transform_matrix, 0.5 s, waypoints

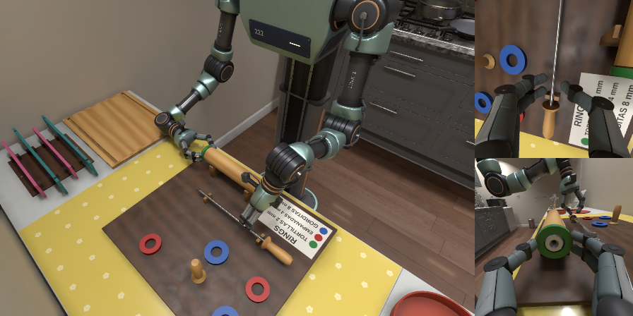R 399 -78 72, 1 100 0, 100 -1 0, 50, tips 0 -34 146, 12 33 146, -12 34 146. L 504 228 81, 22 -19 -96, -97 -5 -22, 20, tips 0 19 145, 12 -18 146, -12 -19 146. Base. Camera 843 485 767, -51 -47 -72, -67 74 -1
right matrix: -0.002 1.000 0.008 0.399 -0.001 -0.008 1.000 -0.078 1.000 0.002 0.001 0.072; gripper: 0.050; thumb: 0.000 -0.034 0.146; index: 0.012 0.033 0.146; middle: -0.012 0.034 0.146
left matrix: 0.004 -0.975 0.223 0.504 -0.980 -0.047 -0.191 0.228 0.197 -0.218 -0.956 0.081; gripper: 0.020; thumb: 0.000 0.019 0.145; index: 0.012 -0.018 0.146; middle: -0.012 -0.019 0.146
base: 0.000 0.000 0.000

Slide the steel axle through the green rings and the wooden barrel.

right matrix: -0.003 1.000 0.009 0.399 0.000 -0.009 1.000 -0.077 1.000 0.003 0.000 0.072; gripper: 0.035; thumb: 0.000 -0.016 0.142; index: 0.012 0.020 0.144; middle: -0.012 0.018 0.143
left matrix: 0.011 -0.974 0.227 0.508 -0.988 -0.046 -0.150 0.228 0.156 -0.223 -0.962 0.080; gripper: 0.023; thumb: 0.000 0.021 0.145; index: 0.012 -0.020 0.146; middle: -0.012 -0.020 0.146
